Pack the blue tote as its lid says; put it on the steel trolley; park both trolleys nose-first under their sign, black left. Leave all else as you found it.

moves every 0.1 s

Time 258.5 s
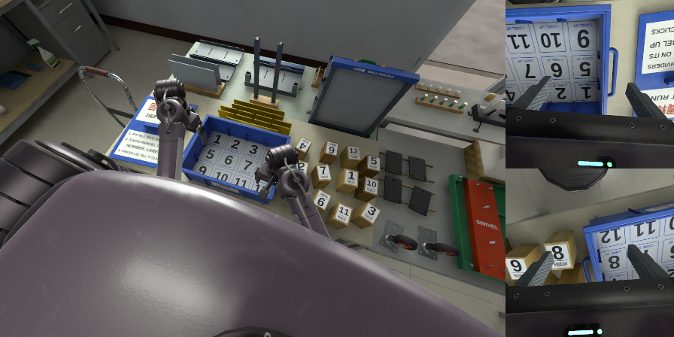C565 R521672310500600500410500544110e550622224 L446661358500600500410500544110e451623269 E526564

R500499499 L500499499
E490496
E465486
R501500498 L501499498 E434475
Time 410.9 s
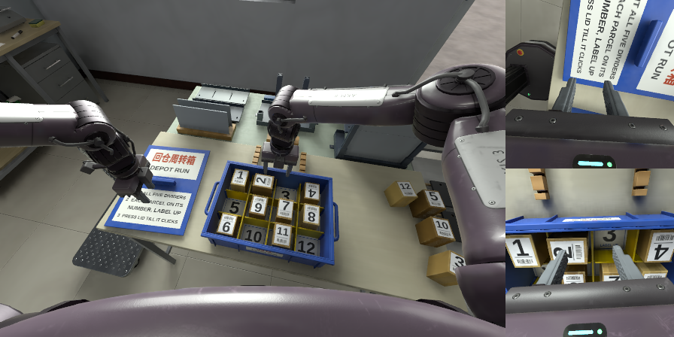C555 R527650349499600500599501485067e576547305 L422642324500600500501500600040e389526274 E500554

R554501495500498499500e534494490
R555502495500498499500e533494488
R554501495500498500500e532495486
R554502495500498500500e532498484
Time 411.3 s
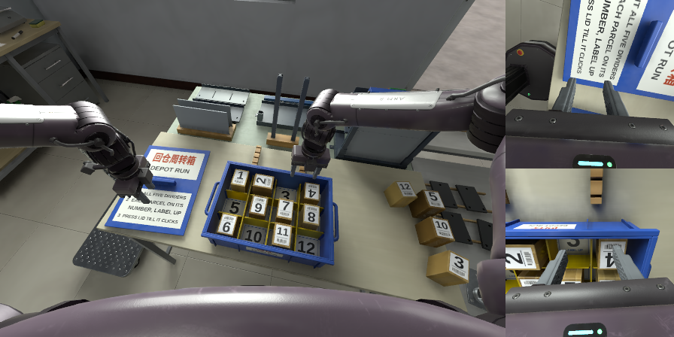C555 R551652347500600500599500488067e592545299 L422643324500600500501500600040e389526274 E500554

R554501496500498500500e530498483
R554502495500498500500e527502483
R554501495500498500500e527506481
R554501495e523506482
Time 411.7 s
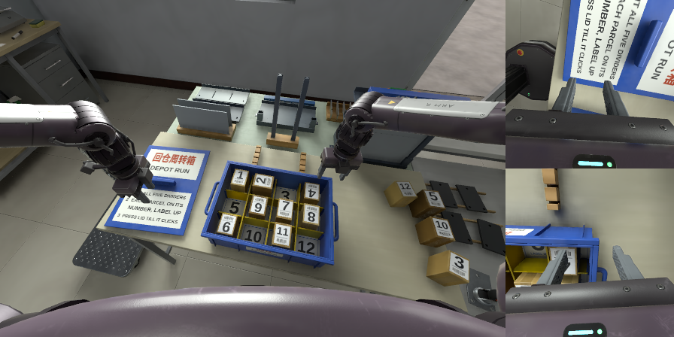C555 R575652345500600500600500491067e606545290 L422642324500600500501500600040e389526274 E500554

R554501495500498500500e521508482
R554501496e518507483
R554502495500498500500e516505484
R553501496e513508486
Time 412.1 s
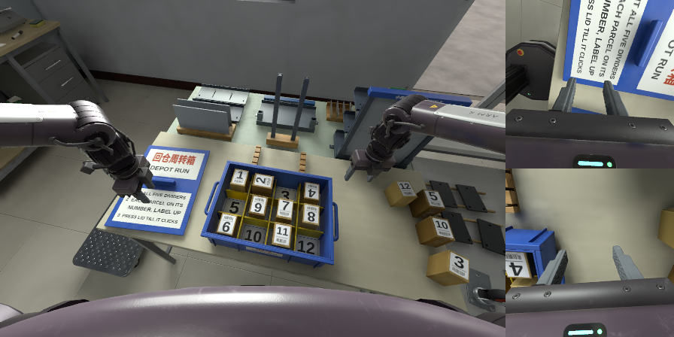C555 R599653344499600500600501494067e616548281 L422642324500600500501500600040e389527274 E500554

R553501495500498499500e511507488
R553501495e509510490
R553501495500498500500
R553501495500498500500
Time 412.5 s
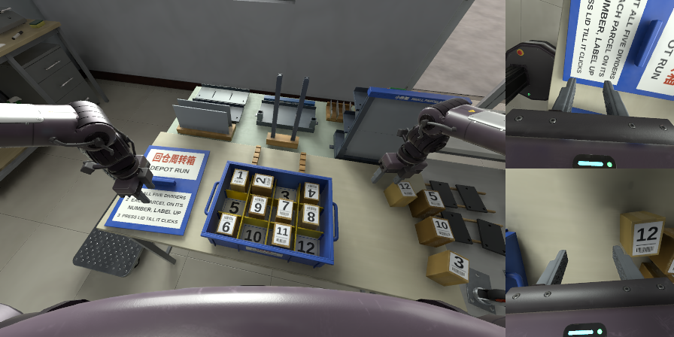C555 R622654342499600500600501497067e620551275 L422642324500600500501500600040e389526274 E500554

R553501496
R551501496501498499500
R541500496e496510506
R530500496500499500500e494511508 Le501501502
